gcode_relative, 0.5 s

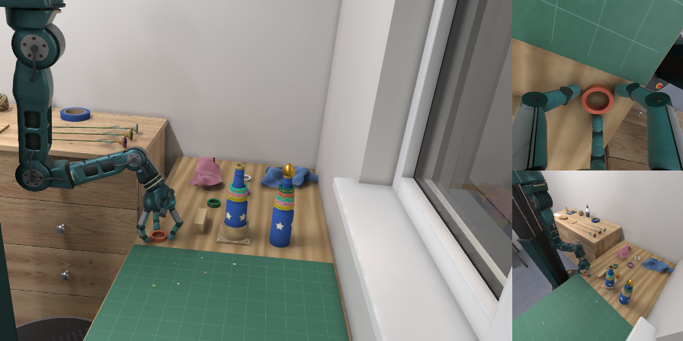R 336 -134 16, 0 0 -100, -70 71 0, 62, tips 0 -40 152, 34 20 152, -34 20 152. Base. Camera -141 -1241 759, 54 74 -40, 82 -56 9

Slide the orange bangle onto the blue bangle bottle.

G91 G1 X0.1 Y-0.1 Z-1.7 A0.0 B0.0 C0.0 S51.2
M100 (thumb) 0.0 7.2 0.0
M100 (index) -5.3 -3.3 0.0
M100 (middle) 4.1 -2.2 0.0
